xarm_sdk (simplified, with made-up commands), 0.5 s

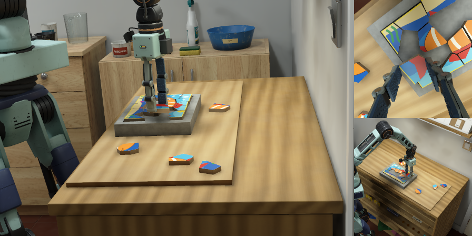R 528 79 97, 0 0 -100, -21 98 0, 51. Base. Camera 1510 -1038 491, -61 74 -29, 78 62 -7
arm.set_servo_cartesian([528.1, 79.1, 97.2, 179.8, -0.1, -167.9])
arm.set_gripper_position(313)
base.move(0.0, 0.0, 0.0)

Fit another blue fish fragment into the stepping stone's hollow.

arm.set_servo_cartesian([523.4, 82.1, 93.6, 179.8, 0.0, -172.3])
arm.set_gripper_position(254)
